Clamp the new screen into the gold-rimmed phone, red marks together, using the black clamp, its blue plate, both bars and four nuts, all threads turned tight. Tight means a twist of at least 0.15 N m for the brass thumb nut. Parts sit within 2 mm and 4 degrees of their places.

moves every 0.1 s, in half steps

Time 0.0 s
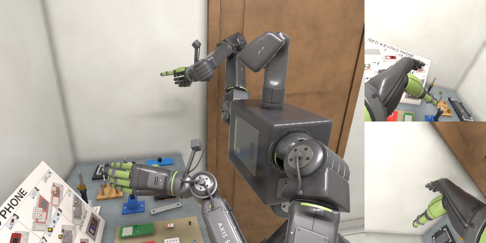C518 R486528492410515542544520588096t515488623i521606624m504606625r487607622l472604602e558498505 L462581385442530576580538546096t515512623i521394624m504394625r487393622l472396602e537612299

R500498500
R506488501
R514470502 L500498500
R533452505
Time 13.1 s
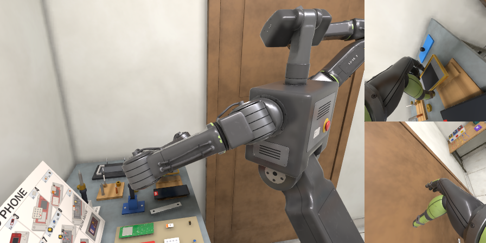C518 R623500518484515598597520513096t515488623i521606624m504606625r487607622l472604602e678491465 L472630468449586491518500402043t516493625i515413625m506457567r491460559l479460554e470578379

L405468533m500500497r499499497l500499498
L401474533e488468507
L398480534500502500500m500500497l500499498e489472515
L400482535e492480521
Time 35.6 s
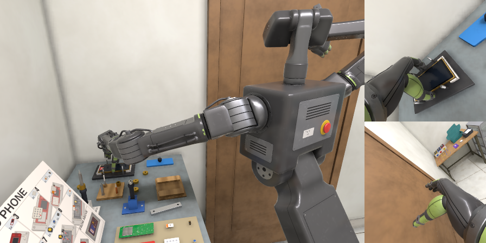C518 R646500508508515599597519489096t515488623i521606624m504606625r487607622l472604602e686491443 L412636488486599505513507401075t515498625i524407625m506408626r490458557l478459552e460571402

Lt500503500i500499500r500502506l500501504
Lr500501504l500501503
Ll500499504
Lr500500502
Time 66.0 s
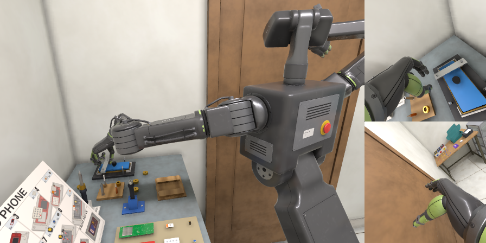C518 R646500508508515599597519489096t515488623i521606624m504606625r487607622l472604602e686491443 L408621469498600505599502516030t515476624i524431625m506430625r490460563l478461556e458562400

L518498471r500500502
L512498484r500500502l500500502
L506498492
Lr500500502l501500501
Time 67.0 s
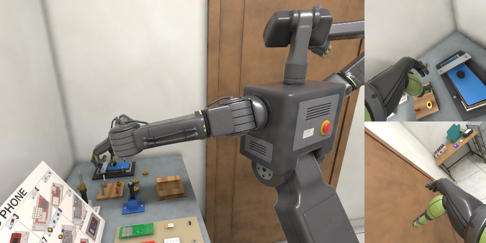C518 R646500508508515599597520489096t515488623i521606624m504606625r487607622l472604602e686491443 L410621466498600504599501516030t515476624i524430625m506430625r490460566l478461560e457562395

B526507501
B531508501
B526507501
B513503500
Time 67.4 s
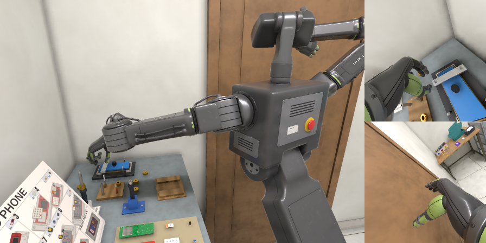C518 R637500516508515599598519489096t515488623i521606624m504606625r487607622l472604602e677490452 L402622473498600504599501516030t515476624i524430625m506430625r490460566l478461560e449562403

hold
hold
hold
hold
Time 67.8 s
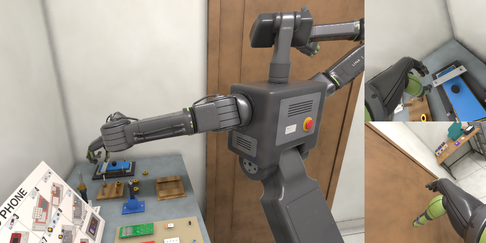C518 R638499516508514599597520489096t515488623i521606624m504606625r487607622l472604602e678492452 L402620474498600505599502516030t515476624i524430625m506430625r490460566l478461560e449562402

hold
hold
hold
hold
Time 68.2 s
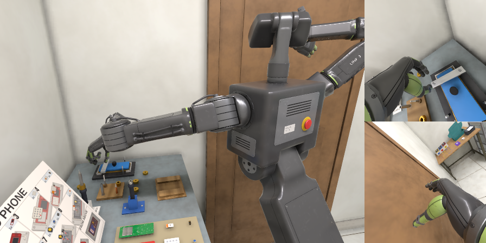C518 R636500518508515599598519489096t515488623i521606624m504606625r487607622l472604602e677491452 L401622475498600504599501516030t515476624i524430625m506430625r490460566l478461560e449562403

hold
L499496478499502502500t500503500i500497500m500497500
L492498456497506501500
L484500431493514501500m500498500
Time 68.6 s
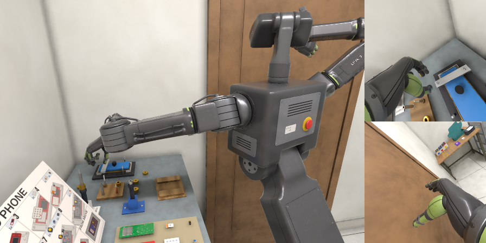C518 R637500517508515599597520489096t515488623i521606624m504606625r487607622l472604602e677491452 L400621471497600504599502515033t515477624i524429625m506429625r490460566l478461560e449561399

L480500411488524503500
L479502399483530503500
L480504400481532502500
L482510406484530501500
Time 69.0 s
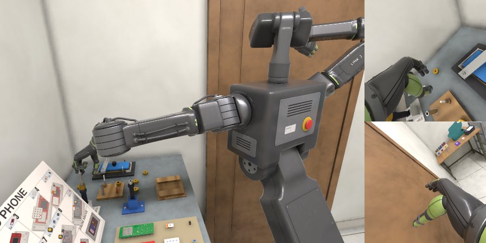C518 R636499517508515599597519489096t515488623i521606624m504606625r487607622l472604602e677491452 L395622449495600492600504493036t515478624i524428625m506428625r490460566l478461560e451556382

L482516412486528502500
L486522431488520501500
L490526456494510499500
L495524478498504499500
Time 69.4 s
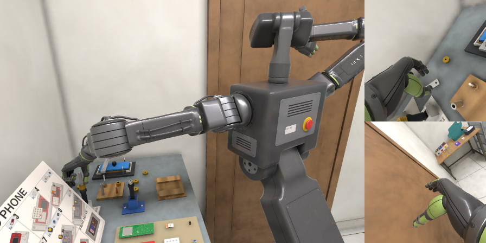C518 R637499517508515599597520489096t515488623i521606624m504606625r487607622l472604602e678491452 L392627434493599485597504477036t515478624i524428625m506428625r490460566l478461560e455552373

L499520493
hold
L501502503
hold
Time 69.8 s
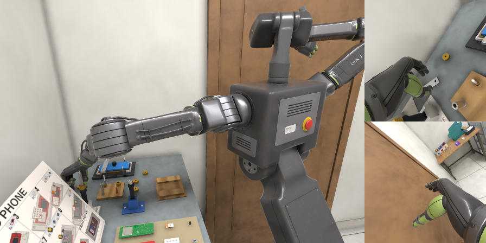C518 R637500517508515599597519489096t515488623i521606624m504606625r487607622l472604602e678491452 L391630432493599485597504477036t515478624i524428625m506428625r490460566l478461560e455552373

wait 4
L500498504
hold
hold
hold
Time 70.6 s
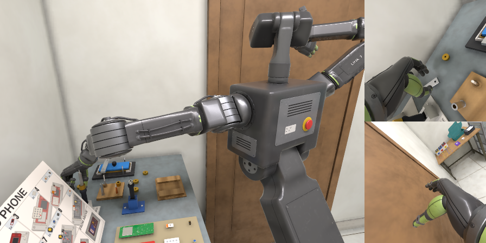C518 R637500517508515599597519489096t515488623i521606624m504606625r487607622l472604602e678491452 L391630433493599485597504477036t515478624i524428625m506428625r490460566l478461560e454552374

L499514497
L498530495
L500542496
L501544498
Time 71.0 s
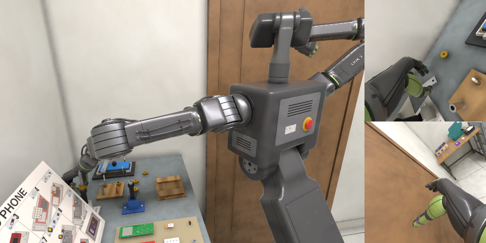C518 R637500517508515599597520489096t515488623i521606624m504606625r487607622l472604602e678491452 L391635432493599485597504477036t515478624i524428625m506428625r490460566l478461560e454554375

L500534500
L502520501
L500508500
hold
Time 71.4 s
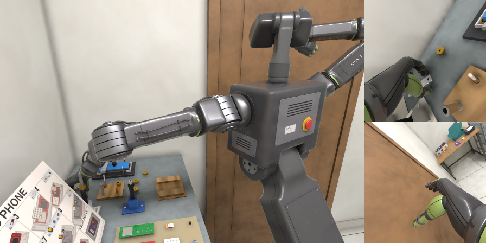C518 R637499517508515599597519489096t515488623i521606624m504606625r487607622l472604602e678491452 L391642432493599486597504477036t515479624i524428625m506428625r490460566l478461560e453556377

L502500501
hold
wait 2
Lt501488500i500512500m500512500
hold
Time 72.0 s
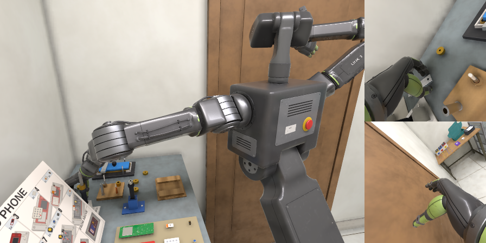C518 R637500517508515599597520489096t515488623i521606624m504606625r487607622l472604602e677491452 L391641432493599486597503477031t515477624i524430626m506431625r490460566l478461560e453556377

Lt500489500i500508500m500507500
Lt500496499i499502499m500502499r500499499l500500499
Lt501489496i499505498m500504497r500500497l501500497
Lt502485494i499507497m499507496
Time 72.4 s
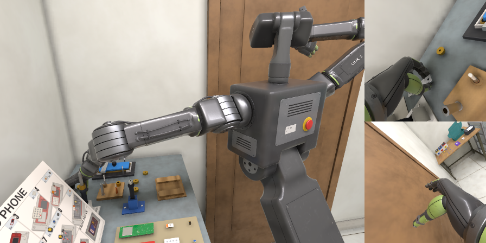C518 R637500517508515599597520489096t515488623i521606624m504606625r487607622l472604602e677491452 L391641432493599486597504477019t515470625i524436626m506436626r490460566l478461559e453556377

L497500507497496501500r500500497l501499497
L490498517497488501500t501485496i499509498m500508498r500500497l501499497
L483496527500480500500r500500497
L479496530500474500500t501487497i499507499m500506498r500500497l500500498
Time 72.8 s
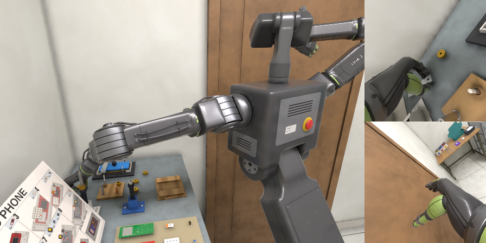C518 R637499517508515599597520489096t515488623i521606624m504606625r487607622l472604602e677491452 L388641434494599484599504485017t515470624i524438625m507438625r490460561l479460555e452559381

L479496530500472500500t501489497i499505498m499505498r500499497l500500498
L481498526500470500500t501488497l500500498e491516551
L480498524499468502500t501489497i499505498r500499498l500499498
L481496522499470502500r500499498
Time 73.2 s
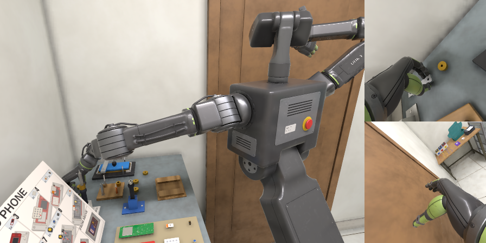C518 R637499517508515599597519489096t515488623i521606624m504606625r487607622l472604602e678490452 L384641440498599483600504508017t515470624i524437625m506438625r490459558l479460552e450563392

L482498520500470500500l500499499
L481496517500470500500
L483496517499474502500r499499499l500499499
L490496513499480502500
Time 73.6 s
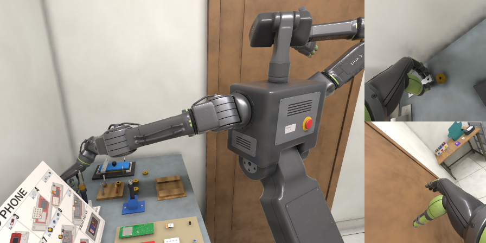C518 R637500517508515599597519489096t515488623i521606624m504606625r487607622l472604602e678491452 L380641443501599483596503527017t515470624i523437625m506438625r490459557l478459551e450567404

L494496508500486500500
hold
Lt500494498i500503499m500502499
Lt499500500i500501500m500501500
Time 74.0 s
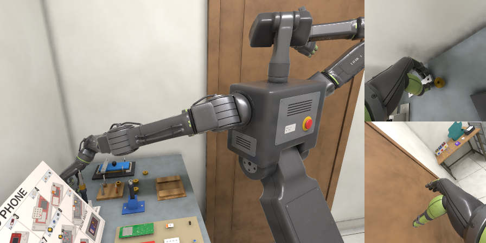C518 R636500517508515599597519489096t515488623i521606624m504606625r487607622l472604602e677490452 L379641445503599483594503535018t515470624i524437625m506437625r490458556l478458551e451568408

Lt500502500i500498500m500498500
Lt500504500i500496500m500496500
Lt500504500i500495500m500495500
Li500497500m500496500r500501502l500501501
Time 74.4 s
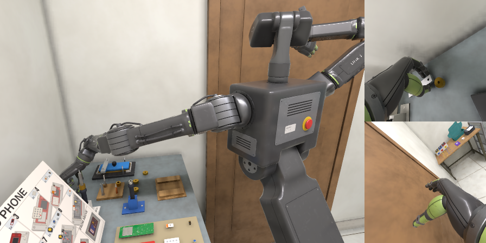C518 R636500517508515599597519489096t515488623i521606624m504606625r487607622l472604602e677490452 L379641445503599483594503535026t515474624i524433625m506433625r490458556l478458551e450568408

Li500498500r501503503
Lr500501506l501502505
Ll501501503
Lr500500503l501501505
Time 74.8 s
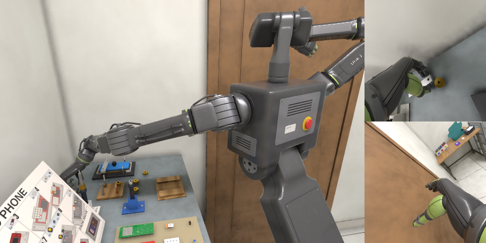C518 R636500517508515599597519489096t515488623i521606624m504606625r487607622l472604602e677490452 L379641445503599483594503535029t515476624i524431625m506431625r490460562l478460555e450568408

Lm501499500r500500502l500501504
Lr500500502l500501504
Lr500500502
Lr500500502
hold
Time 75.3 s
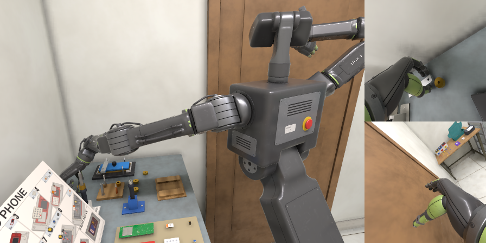C518 R636500517508515599597519489096t515488623i521606624m504606625r487607622l472604602e677490452 L379641445503599483594503535030t515476624i524431625m507430625r490460565l478461559e450568408

L503498499
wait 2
L502496501
hold
L502494501
L502478501
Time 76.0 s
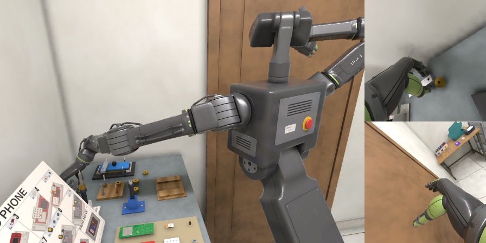C518 R636500517508515599597519489096t515488623i521606624m504606625r487607622l472604602e677490452 L379641445503599483594503535030t515476624i524431625m507430625r490460565l478461560e450568408

L504460497502500501500
L509448485505500503500
L516446466510500502500t500503500i500497500m500497500
L524454445516498503500
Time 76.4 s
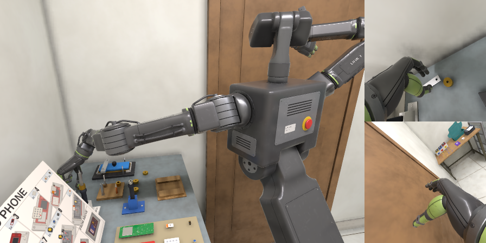C518 R636500517508515599597519489096t515488623i521606624m504606625r487607622l472604602e677490452 L380632441501599487594503535031t515476624i524430625m507430625r490460566l478461560e450563398

L530468430521498503500
L529486438517500501500i500499500
L521502459511500501500
L511512481
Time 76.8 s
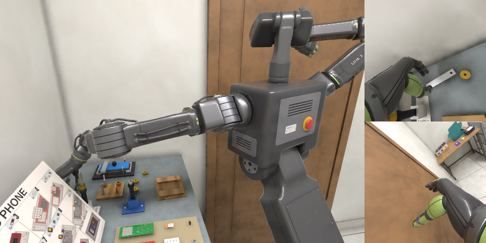C518 R637499516508515599597520489096t515488623i521606624m504606625r487607622l472604602e678490452 L385628429499600499593501536035t514478624i524428625m507428625r490460566l478461560e452555380

L504516495
L501510503
hold
hold
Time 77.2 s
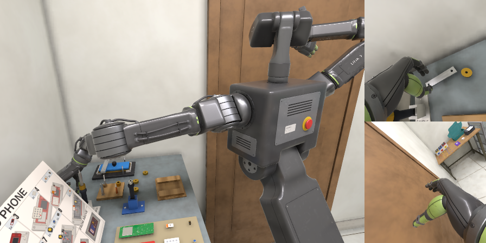C518 R637500517508515599597519489096t515488623i521606624m504606625r487607622l472604602e678491452 L386631428500600499593501536036t514478624i524428625m507428625r490460566l478461560e452556379

hold
hold
hold
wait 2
L500512500
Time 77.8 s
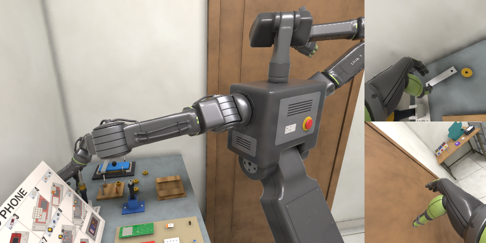C518 R637500517508515599597519489096t515488623i521606624m504606625r487607622l472604602e678491452 L386631428500600499593501536036t514478624i524428625m507428625r490460566l478461560e452556379

L500530500501500498500
L499542502
L499544502
L502534501
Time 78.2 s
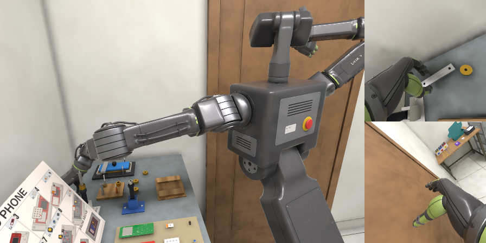C518 R637500517508515599597519489096t515488623i521606624m504606625r487607622l472604602e678491452 L385639428501600500593499536036t514478624i524428625m507428625r490460566l478461560e452559382

L502520501
L502508501
Lt501500500
hold
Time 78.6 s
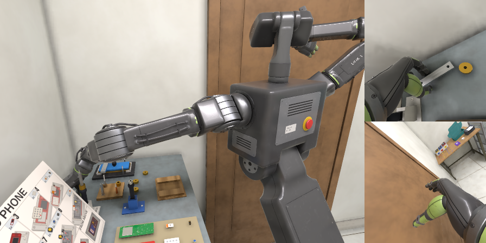C518 R637500517508515599597520489096t515488623i521606624m504606625r487607622l472604602e678490452 L386642428500600500593500536035t515478624i524428625m507428625r490460566l478461560e452560383

hold
hold
L502500501500502500500m499500500
L502498501t501495500i500505500m499506500
Lt500488500i500511500m500512500
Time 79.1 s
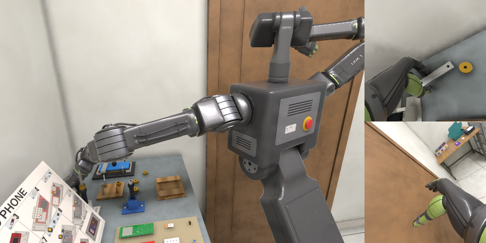C518 R637500517508515599597519489096t515488623i521606624m504606625r487607622l472604602e677490452 L386642428500600500594500535034t515478624i524429625m506429625r490460566l478461560e452560383

Li500512500m500512500
Lt500496499i500502499m500502499
Lt501486496i499505498m500505497r500499498l501499498
Lt502477491i498509496m500510495r500500497
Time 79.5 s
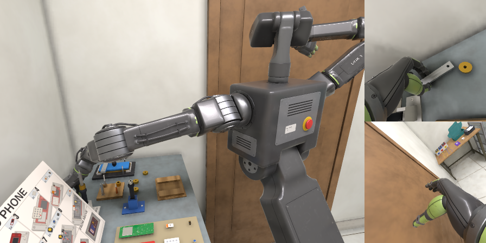C518 R637500517508515599597519489096t515488623i521606624m504606625r487607622l472604602e677490452 L386642428501600500594499535018t515469624i524437625m506437625r490459564l479461559e452560383

L502498501500500500500t503475490i498512496m499512495r500500497l501499497
Lt503476491i498512496m499513495r500500497
Lr500500497l500500498
Lr500500497l500500498
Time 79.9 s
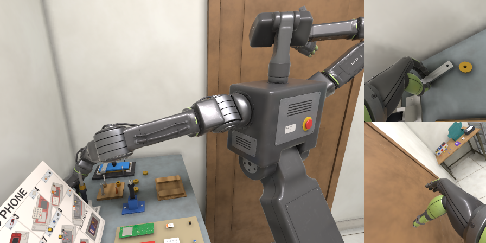C518 R637499517508515599597519489096t515488623i521606624m504606625r487607622l472604602e678490452 L386642428501600500594499535016t515469624i523437625m506437625r490460561l479460556e452560382

Ll500500498
L501494503r500499497l500499498
L499478502
L501456503r500499498l500499498
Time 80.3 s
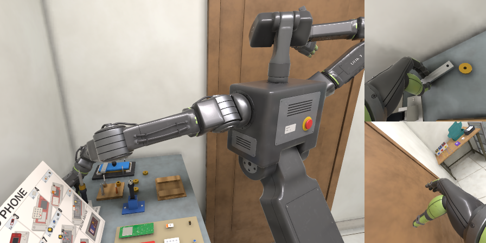C518 R636500517508515599597519489096t515488623i521606624m504606625r487607622l472604602e678491452 L385639428501600500594499535016t515469624i523437625m506438625r490459558l478459553e452559382

L506432507
L514418518
L528426540500504500500t502476491r499499499l500499499
L542446562500508500500
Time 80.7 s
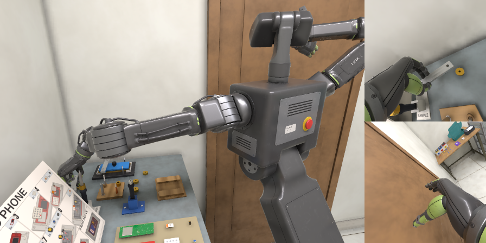C518 R637499517508515599597520489096t515488623i521606624m504606625r487607622l472604602e678491452 L390624434500600500594500533016t515469624i523437625m506438625r490458556l478458552e453555379

L549464574502510501500
L554476583502510501500e491504529
L558488584502512501500e489508537
L558490584502514501500e490512540
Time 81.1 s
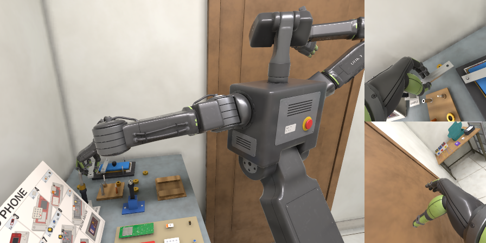C518 R637500517508515599597519489096t515488623i521606624m504606625r487607622l472604602e678491452 L401620451499600502597500525016t515469624i523437625m506438625r489458556l478458551e451556384

L558494584501514503500e491514542
L556496584503514504500
L558498584504512502500
L556500584502510501500
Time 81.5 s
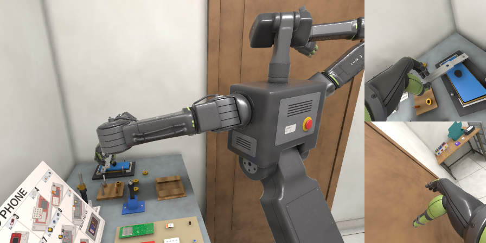C518 R637499517508515599597519489096t515488623i521606624m504606625r487607622l472604602e677491452 L414619469498600503599502516016t515469624i523437625m506438625r489458556l478458551e449559395

L555504581500508500500
L550508572
L539516554
L524524533
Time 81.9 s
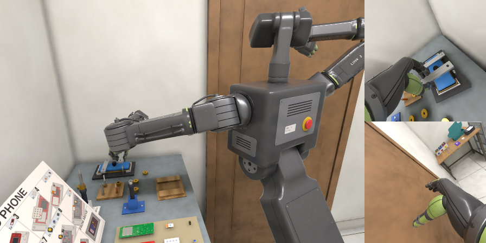C518 R637500517508515599597519489096t515488623i521606624m504606625r487607622l472604602e677491452 L423622482498600503599501513016t515469624i523437625m506438625r489458556l478458551e449564408

L511524514502500501500e501504516
L503518504e500500504
L499508497t501477491r500499499
hold
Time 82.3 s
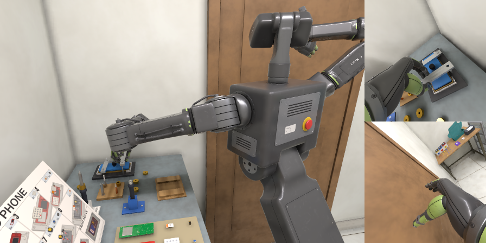C518 R637500517508515599597519489096t515488623i521606624m504606625r487607622l472604602e677491452 L424626484498600504599502513016t515469624i523437625m506438625r490457556l478458551e450565410

hold
hold
hold
L500502500496502500500
L500504500493504501500
